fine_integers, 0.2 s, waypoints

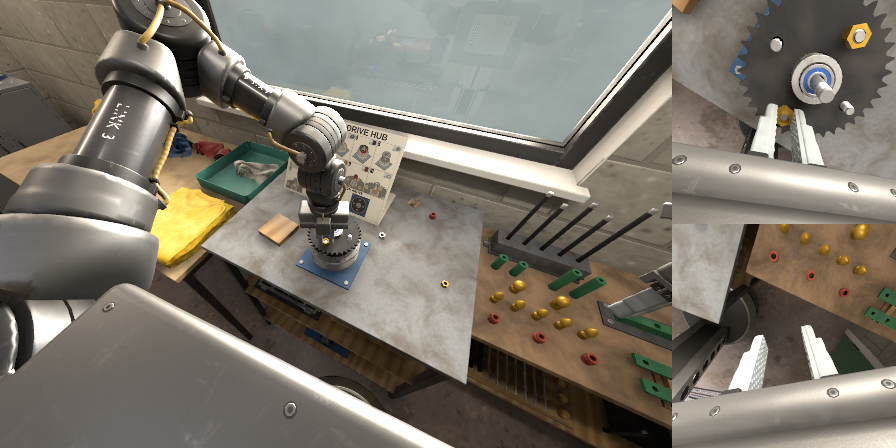R 430 -360 251, 0 0 -100, 54 -84 0, 39. L 442 190 135, 0 0 -100, 35 -94 0, 16. Base. Head 22 49. Camera 122 29 607, 61 25 -75, 38 -92 0
42962,-35995,25102,30103,8893,41,3873,44172,19012,13542,-30903,-5650,-46,1615,0,0,0,3906,8516

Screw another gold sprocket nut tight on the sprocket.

43022,-35969,25098,30103,8893,34,3873,44177,19018,13345,-31292,-2799,-44,2615,0,0,-5,3903,8516
